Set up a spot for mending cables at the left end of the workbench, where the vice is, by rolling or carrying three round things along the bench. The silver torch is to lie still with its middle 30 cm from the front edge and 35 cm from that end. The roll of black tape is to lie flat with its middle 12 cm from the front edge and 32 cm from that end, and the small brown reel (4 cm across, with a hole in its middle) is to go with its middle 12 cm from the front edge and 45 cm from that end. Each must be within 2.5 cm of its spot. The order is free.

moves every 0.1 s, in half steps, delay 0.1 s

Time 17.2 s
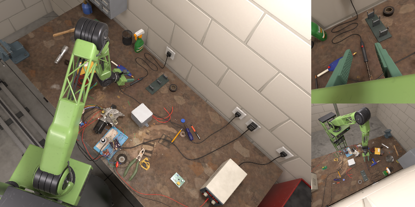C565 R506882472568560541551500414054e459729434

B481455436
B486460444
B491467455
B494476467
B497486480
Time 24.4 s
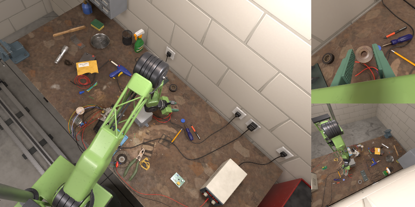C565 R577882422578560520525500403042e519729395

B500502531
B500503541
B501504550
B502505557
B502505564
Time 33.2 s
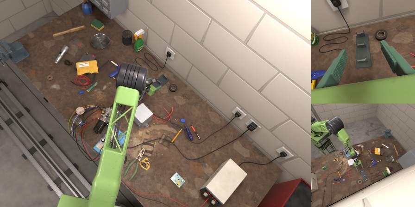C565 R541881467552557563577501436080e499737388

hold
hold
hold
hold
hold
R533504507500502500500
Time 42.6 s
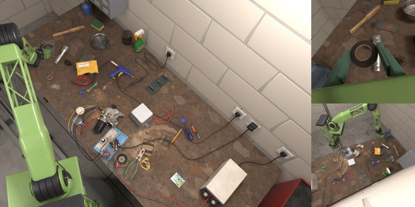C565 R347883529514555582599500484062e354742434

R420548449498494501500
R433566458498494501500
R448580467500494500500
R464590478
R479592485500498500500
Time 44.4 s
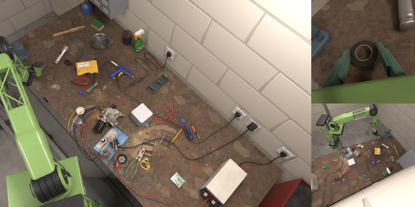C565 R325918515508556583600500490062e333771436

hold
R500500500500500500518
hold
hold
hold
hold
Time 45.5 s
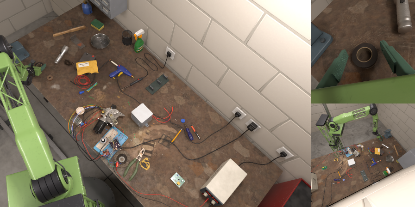C565 R325914515508556583600500490080e333768436

R499420487
R497416473
R496428460
R494450449
R495474458
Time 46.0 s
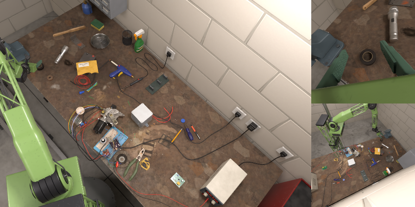C565 R325894507508556583600500490080e334749428

R497490481
hold
hold
hold
hold
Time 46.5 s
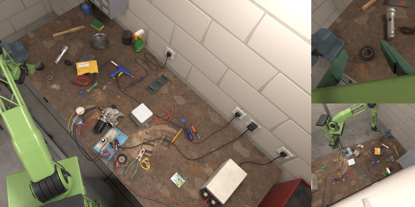C565 R324891504508556583600500490080e333744426

hold
hold
hold
hold
hold
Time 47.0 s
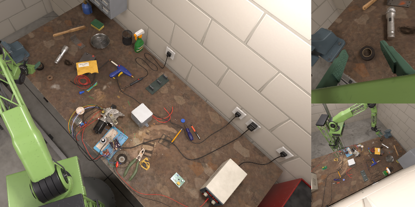C565 R324892504508556583600500490080e333744426

done
